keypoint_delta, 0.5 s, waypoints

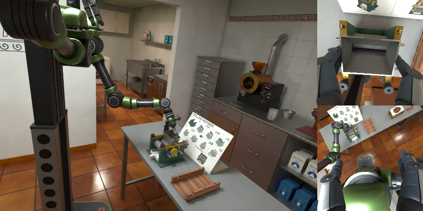R -240 -28 819, 43 90 7, 14 1 -99, 126, tips 0 -75 146, 12 74 147, -12 74 147. L 160 656 1205, 15 98 12, 49 4 -87, 111, tips 0 62 146, 12 -66 147, -12 -65 147. Base. Camera 1666, 4 34 94, 99 -10 0

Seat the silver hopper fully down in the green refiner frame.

R500500500 L498504506496495506512505478t500477502i500521503m500522503 B499500500
